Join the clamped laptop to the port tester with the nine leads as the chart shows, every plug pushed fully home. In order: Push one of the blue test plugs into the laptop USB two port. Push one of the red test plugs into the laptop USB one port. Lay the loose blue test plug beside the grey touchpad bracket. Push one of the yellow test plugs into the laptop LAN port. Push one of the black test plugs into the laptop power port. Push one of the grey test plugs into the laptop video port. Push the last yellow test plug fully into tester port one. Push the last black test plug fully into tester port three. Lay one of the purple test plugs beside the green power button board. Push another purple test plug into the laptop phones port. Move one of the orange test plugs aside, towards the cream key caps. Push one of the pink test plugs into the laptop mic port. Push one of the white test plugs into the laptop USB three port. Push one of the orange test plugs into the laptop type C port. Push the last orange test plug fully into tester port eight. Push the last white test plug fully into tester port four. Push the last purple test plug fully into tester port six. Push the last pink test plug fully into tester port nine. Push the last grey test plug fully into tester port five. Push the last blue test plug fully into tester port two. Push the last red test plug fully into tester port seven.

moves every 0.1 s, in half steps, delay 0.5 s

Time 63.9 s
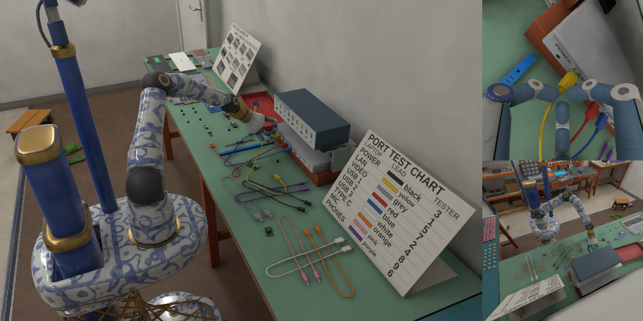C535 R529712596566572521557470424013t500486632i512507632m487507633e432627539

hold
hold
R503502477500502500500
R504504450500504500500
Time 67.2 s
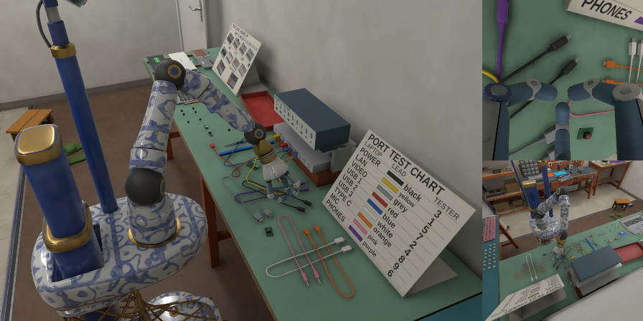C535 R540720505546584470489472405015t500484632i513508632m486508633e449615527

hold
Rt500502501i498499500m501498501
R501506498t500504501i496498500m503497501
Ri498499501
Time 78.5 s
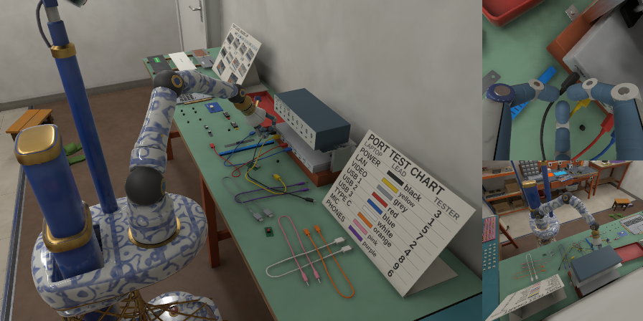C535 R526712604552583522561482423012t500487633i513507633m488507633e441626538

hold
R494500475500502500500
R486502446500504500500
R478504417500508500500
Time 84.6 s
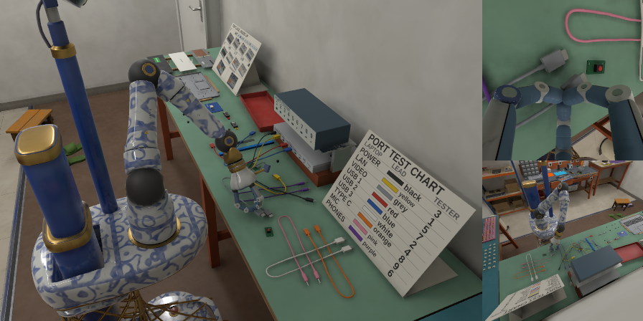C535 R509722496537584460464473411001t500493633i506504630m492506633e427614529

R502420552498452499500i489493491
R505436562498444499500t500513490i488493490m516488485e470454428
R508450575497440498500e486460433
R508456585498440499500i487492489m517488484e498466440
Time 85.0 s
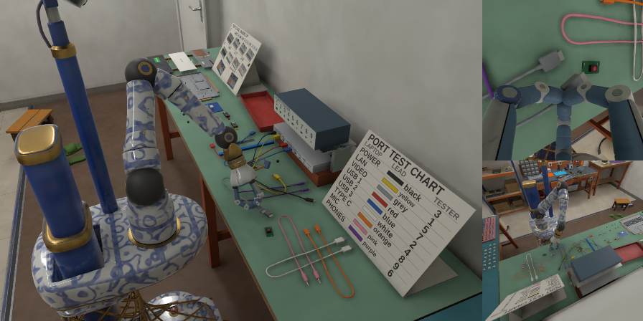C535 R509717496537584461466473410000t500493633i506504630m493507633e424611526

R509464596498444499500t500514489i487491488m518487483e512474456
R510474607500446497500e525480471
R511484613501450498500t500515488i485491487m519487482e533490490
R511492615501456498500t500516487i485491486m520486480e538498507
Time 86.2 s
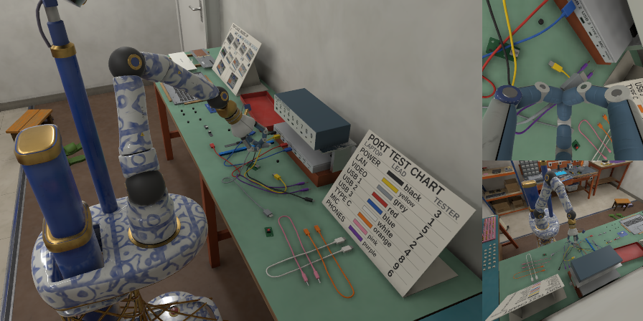C535 R515694552555583510558471424000t500493633i506504631m493507634e424597507

R502516530
R501506511502498501500t500520482i480487478m525483472
Rt500517485i483489483m521485477
Rt500515488i485491487m519486481
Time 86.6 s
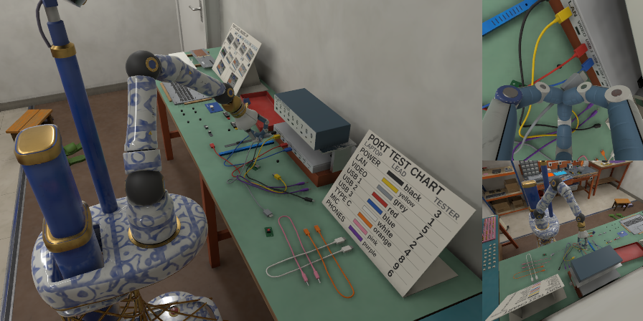C535 R518699575553583518569471434000t500493633i506504631m493507634e431604519

hold
hold
R508514503504504501500
R518530509506508502500
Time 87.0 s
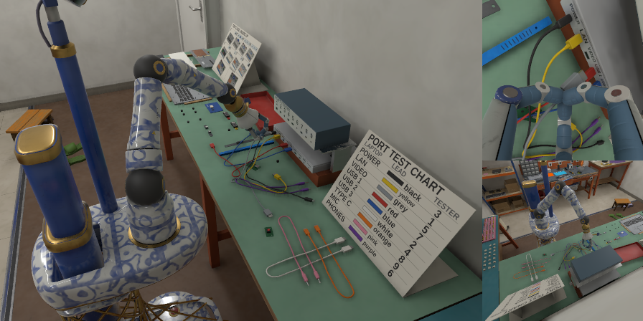C535 R518703583552583521571471436000t500493633i506504631m493507634e433609524

R532544515506510502500
R539548518508510503500
R538540517506508502500t500516487i484490485m520486480
R530524513503506502500t500518484i482489482m522484476
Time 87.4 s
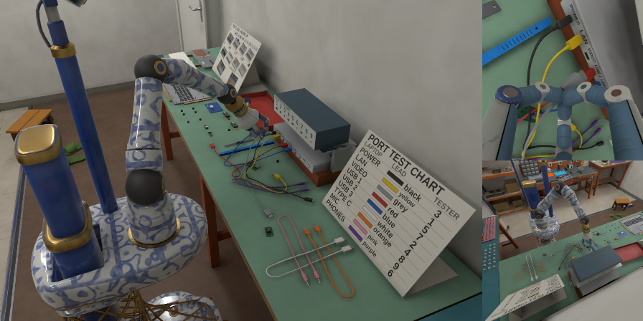C535 R518703583552583521571472436000t500493634i506504631m493507634e434609524

R518510506t500520482i480488479m524483473
Rt500517486i484490484m521485479
Rt500515487i485491486m519486481
hold
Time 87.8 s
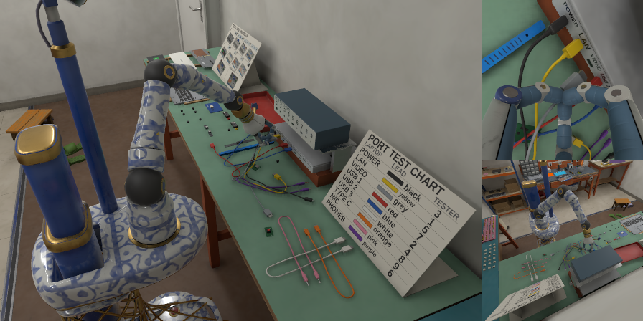C535 R525712586552583521567476430000t500493634i506504631m493507634e439615529

hold
R503498502
R506498502
R508498503
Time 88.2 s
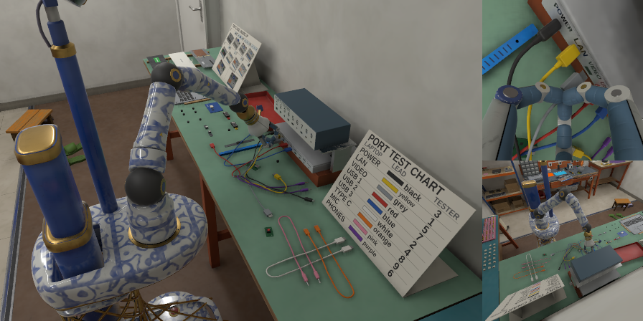C535 R528714588552583521566477428000t500493634i506504631m493507634e443618532

R509500502
R509502502
R508504499501500498500
R509502502
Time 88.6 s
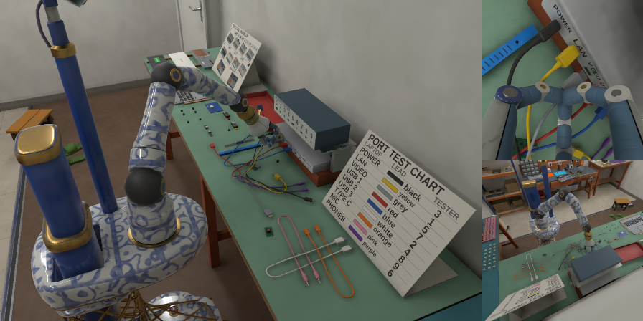C535 R529714588552583521566477428000t500493634i506504631m493507634e443618532

R510498503t500516487i484490485m520485480
R513498505t500518484i482489482m522484476
R518498506t500520483i480488480m524483474
R521500509t500520482i480487478m525483472
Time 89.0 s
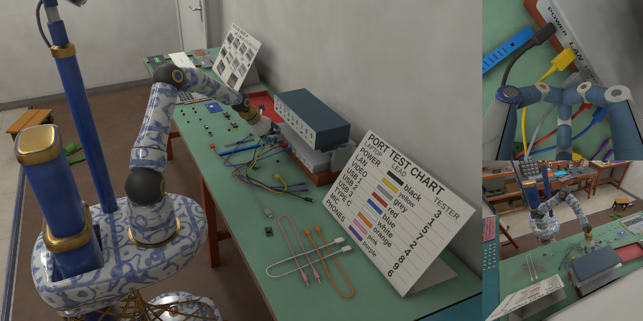C535 R531715588552583521566477428000t500493634i506504631m493507634e444619532

R502500501500500500500
hold
hold
hold
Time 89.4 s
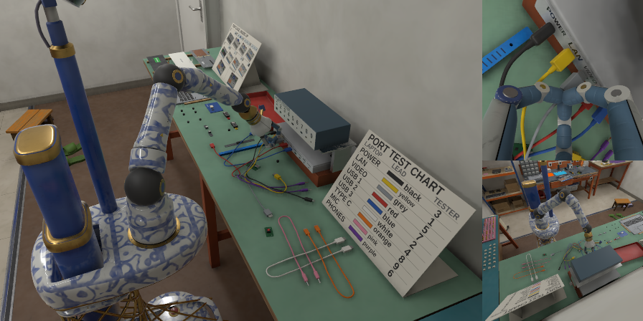C535 R531715588552583521566477428000t500493633i506504631m493507634e445619532

hold
hold
R500500500
R498500499
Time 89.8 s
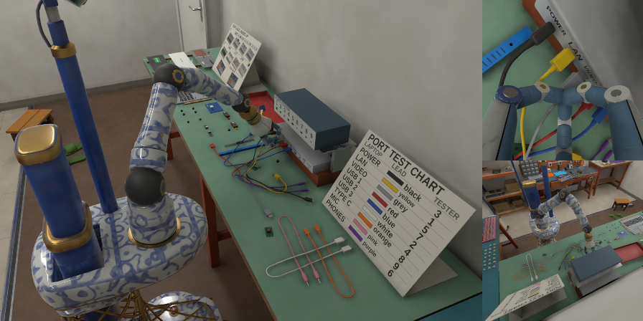C535 R531715588552583521566477428000t500493633i506504631m493507634e444619532

hold
Rt500518485i483489483m521484477
Rt500515488i485490487m519486481
Ri485490486
Rt500516487
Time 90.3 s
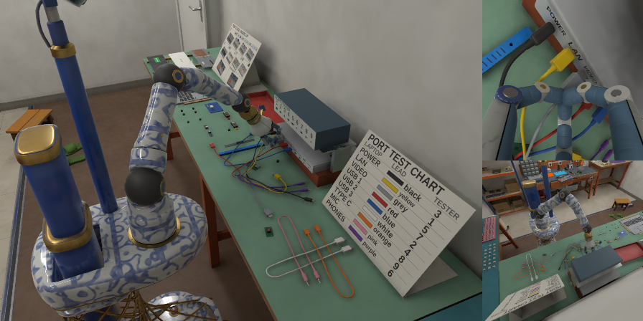C535 R531715588552583521566477428000t500493633i506504631m493507634e444619532

hold
hold
R498498499
hold
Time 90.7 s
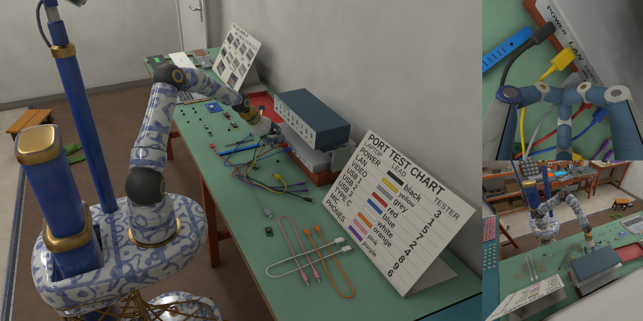C535 R531715588552583521566477428000t500493634i506504631m493507634e444619532

hold
R500500500
hold
R497500500501502498500
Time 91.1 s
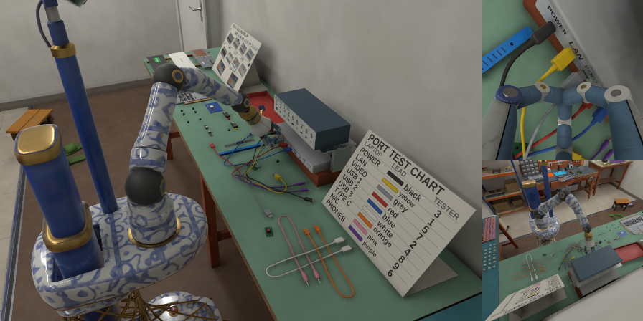C535 R530715588552583521566477428000t500493634i506504631m493507634e444619532

R496498499502504497500
R493498499504504498500
R494498498504506498500
R497496500502506497500
hold
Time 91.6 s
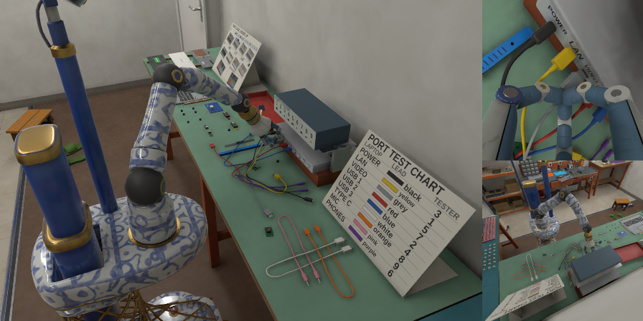C535 R530715588552583521566477428000t500494634i506504631m493507634e444619532

R500500500
hold
hold
R503500500
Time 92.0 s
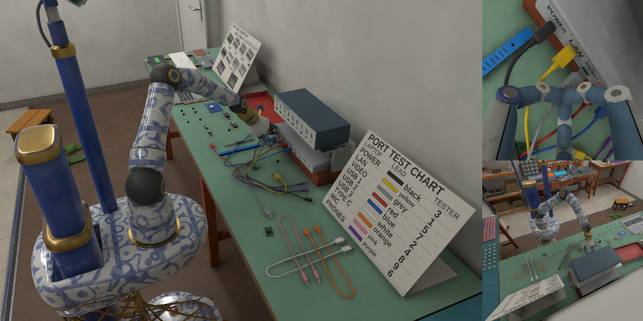C535 R529714588554581521562478425000t500493634i506504631m493507634e441619533

R506500499499498502500
R510500500498498503500
R510502500
R507504501
R509502502
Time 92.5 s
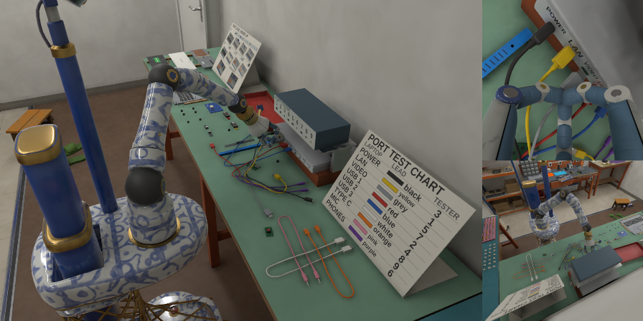C535 R529714588555581521562477425000t500493634i506504631m493507634e440619533

R512498504t500517486i484490484m520485479
R513498505t500518484i482489482m522484476
R516498505t500520482i480488479m524483473
R518500506i479487478m525482472
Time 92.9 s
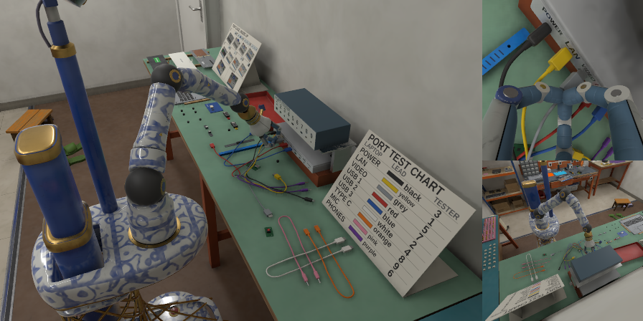C535 R531714588554582520563477425000t500493634i506504631m493507634e442620533

R500500500500500500500t500521482
hold
hold
Rt500521481i478487477m525482470
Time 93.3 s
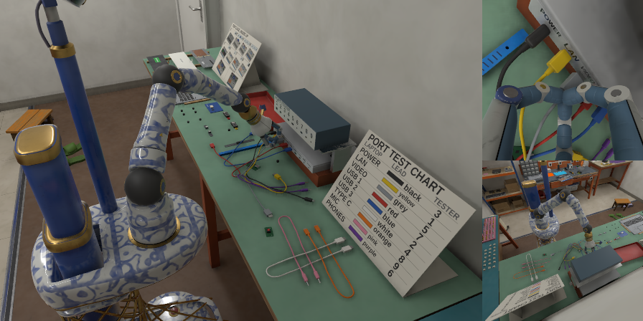C535 R532715589554582520563477426000t500493634i506504631m493507634e443620533

R498500499
hold
hold
R495498496501500498500
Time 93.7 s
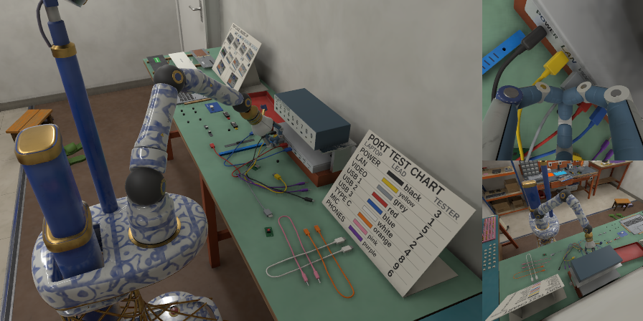C535 R533715589554582520563477425000t500494634i506504632m494507635e444621533

R492498497
hold
Ri478486476m525481470
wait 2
R498498499
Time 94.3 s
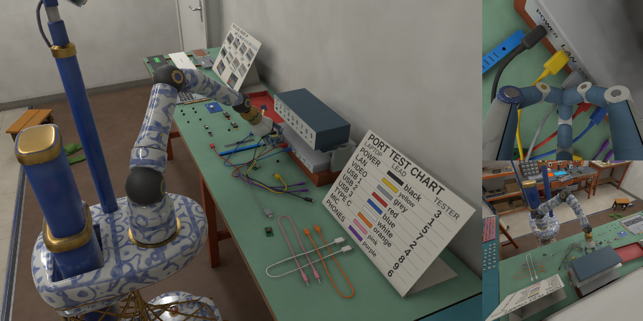C535 R532715588554582520563477425000t500494634i506505632m494508635e444620533

R502498501
R506498502
R509498505t500518484i481488481m522483475
R512498504t500518485i482488482m521483476
R516500505t500519483i480487479m523482473
R519500508t500521481i478486476m525481470
R502502501500500500500
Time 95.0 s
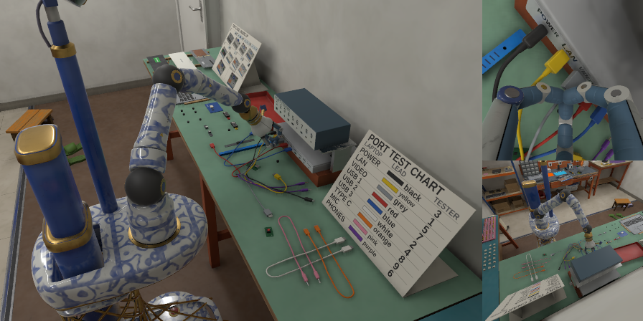C535 R532715588554582520563477425000t500495634i506505632m494508635e443620533

R502500501
R503500500
hold
hold
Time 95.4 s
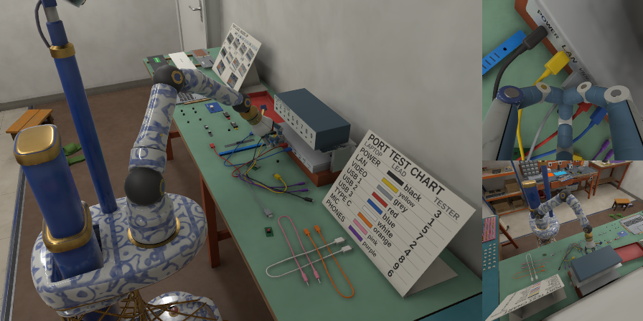C535 R532715589554582520563477425000t500494634i506505632m494508635e444621534

hold
hold
R503498500
R501498498
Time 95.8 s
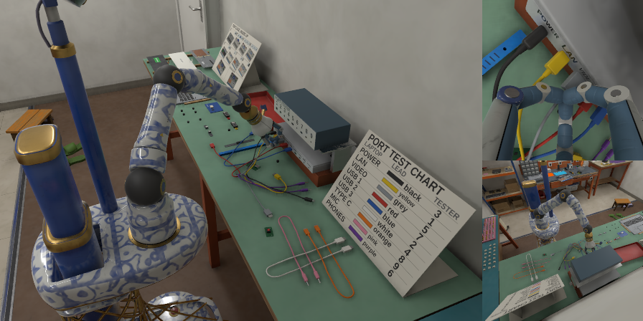C535 R532715589554582520562477425000t500494634i506505632m494508635e444621534

R500498497
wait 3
R500500500t500519483i480487479m523483473
Rt500509490i489493489m513489485
Rt500497497i501499498m500496495
Rt500492499i506502501m495500498
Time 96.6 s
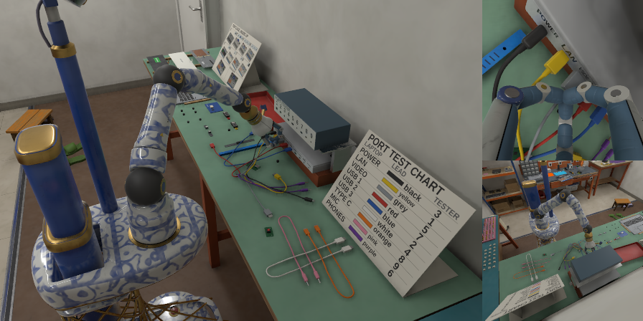C535 R532715589554582520563477425000t500494634i506505632m494508635e444620533

Rt500492499m494500498
Rm494500499
Rm497500500
hold
R498494499t500499501m499500501
R494484498
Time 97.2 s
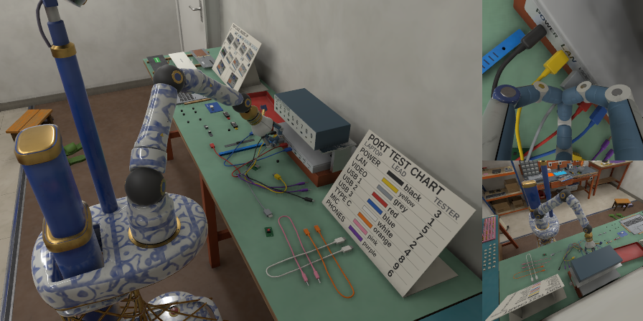C535 R533715588554582520562477425002t500491632i507504630m493506632e444621533

R491470495t500497501i502502500m498501501
R487458495t500499500
R485454493
R482458494
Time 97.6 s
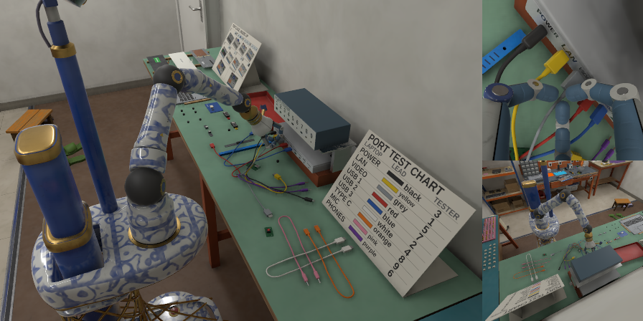C535 R532715589554582520563477425011t500486632i512506633m488507632e444621533

R488470493
R494486498
hold
hold
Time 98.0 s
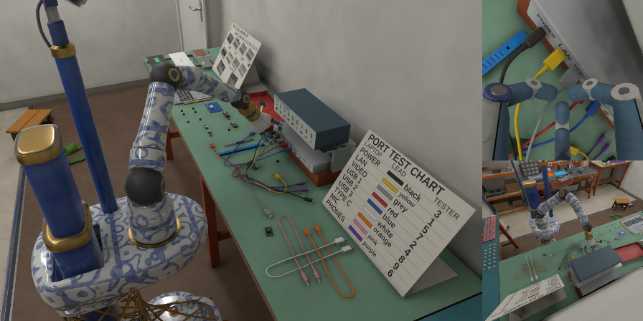C535 R530709588554582520563477425015t500484633i513507633m487507633e441617531

hold
R502500491500488500500
R506502482498472499500
R509504472498458499500
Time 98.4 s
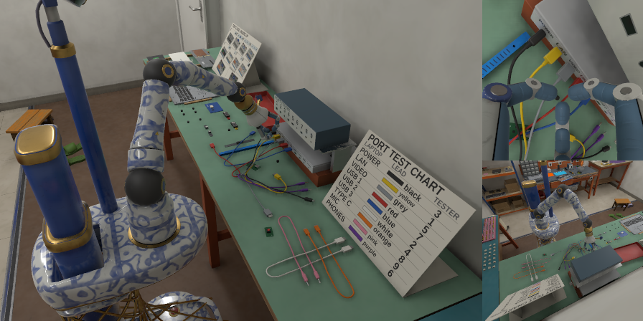C535 R528703587554582520563477425016t500484633i514508633m486508633e438613528

R510504465497448500500
R511504460497442500500
R513502457497438500500
R514502455497438500500
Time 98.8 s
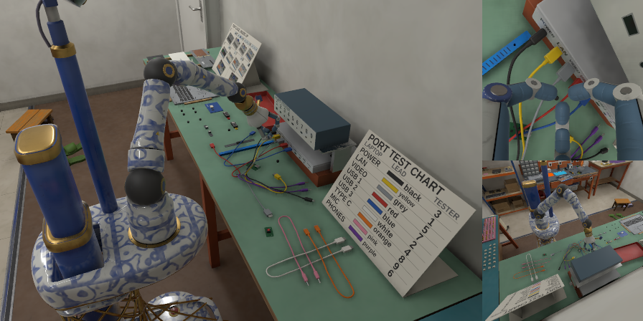C535 R528703586553582523567477429016t500484633i514508633m486508633e439613527

R515502451497438500500
R517504445499438502500
R520504439499438502500
R521506430500438500500
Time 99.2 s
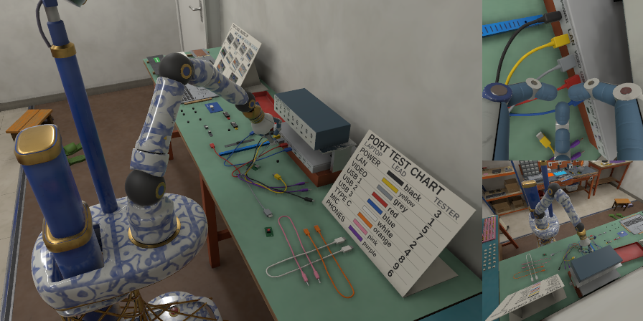C535 R530705579542582538588475459016t500484633i514508633m486508633e454604513

R523508422500438500500
R527510407500438500500
R530512397500440500500e556552399
R531516389500448500500e544550408
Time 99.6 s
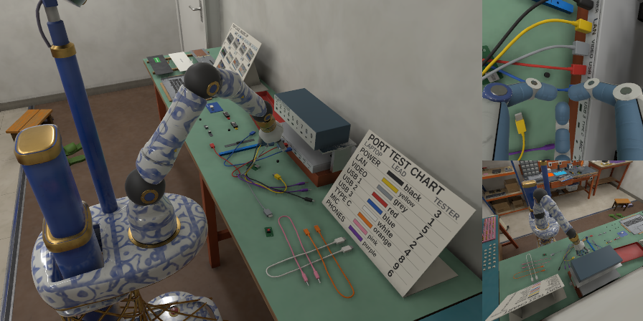C535 R532706569523583550596474500016t500484633i514508633m486508633e475603490

R528520393499460502500e529544424
R518530425499474502500
R510536462499486502500
R503528487
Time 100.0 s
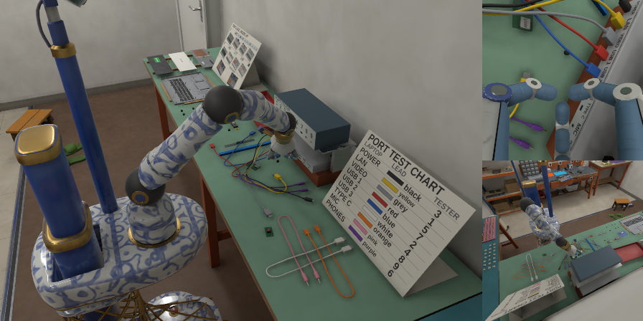C535 R536707552501584555587472541016t500484633i514508633m486508633e489610469

hold
hold
R500500500500500500500
R498502503
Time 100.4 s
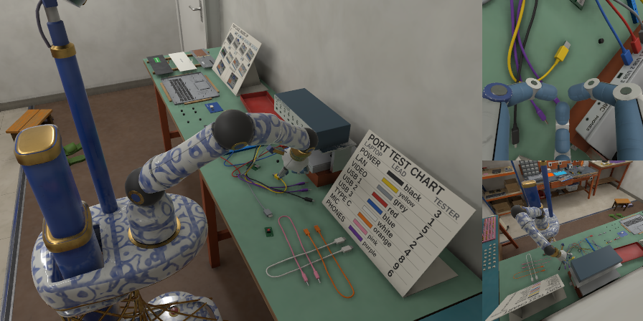C535 R540712534487584553573472562016t500484633i514508633m486508633e495618453

R489514517500494500500
R480530535500488500500
R473548550500484500500
R471558553500484500500
R476554540500488500500
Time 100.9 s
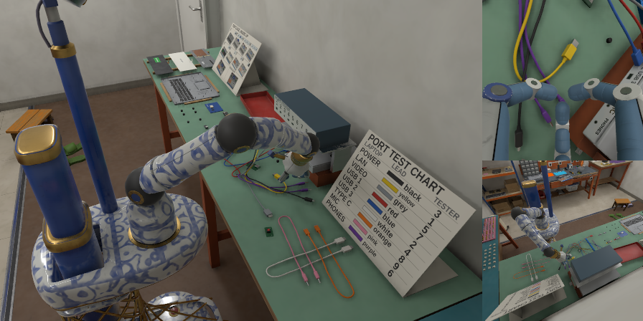C535 R540714533486584553573472563016t500484633i514508633m486508633e497621452

R486544525
R494522508
R498508503
R499506502
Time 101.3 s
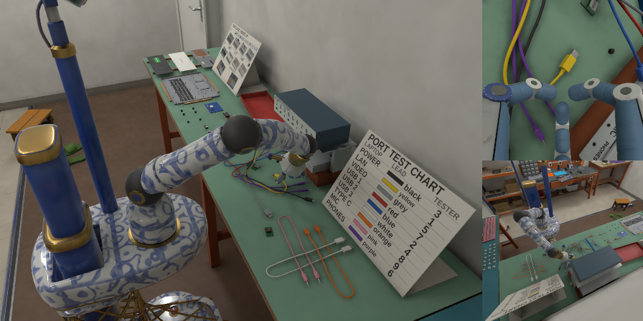C535 R537720540483584552568472568016t500484633i514508633m486508633e501625456

hold
Rt500502501m502498500
Rt500505501m504497500
hold
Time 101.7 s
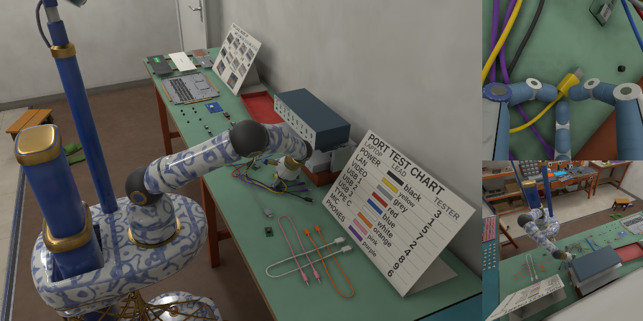C535 R533728545480584551564472571015t500485632i514508632m487508633e504630461

Rt500502500m505497500
Rt500499499m505497499
Rt500501499m501500499
Rt500505497i496497497m504497496
Rt500505498
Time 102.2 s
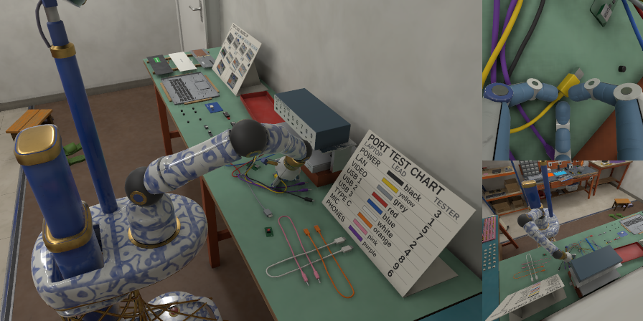C535 R533729545480584550564473571013t500486633i514509632m488507633e504630461

R500504503
R500498503i497498499
R500492503
R500484500
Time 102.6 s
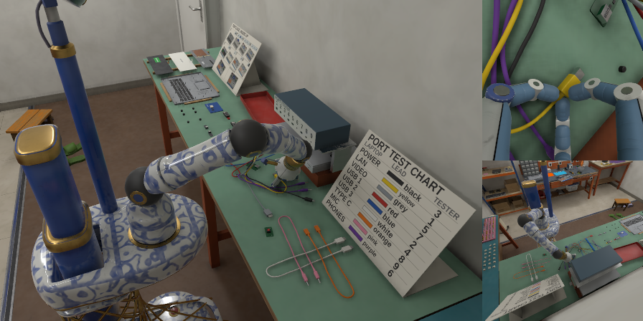C535 R533729545480584550564473571010t500487632i514508632m492505633e504630461

R501478498t500503498i497498499m504497497
R500474500t500504498i497498499m505497497
R500476500m506496496
R498484499t500505497i496498498m507496495
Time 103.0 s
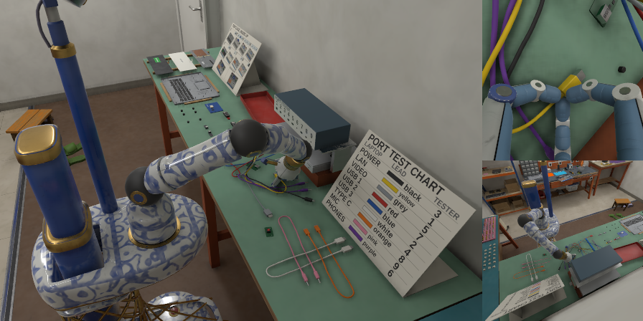C535 R533729546480584550564473571006t500489632i512507630m492505632e504630461

R500494500t500506496i495497497m508495494
Rt500507496m508494494
Rt500507496i496498498m509493493
R498496499t500508495i495498497m510493492
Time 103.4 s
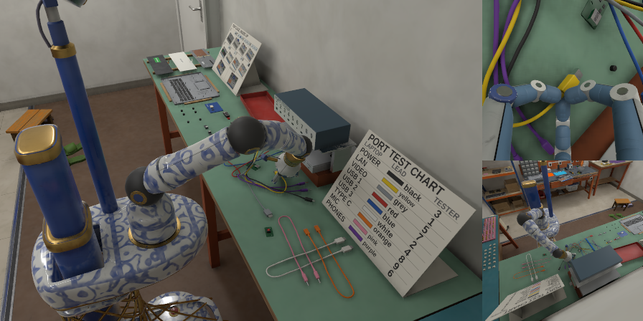C535 R533724546480584551565472571004t500489632i510505630m492505632e503628461

R497476495t500508495i494497497m511492491
R492450491
R485422490t500509494i493496496m512491490
R480404497499502502500t500510494i492496495m513490489
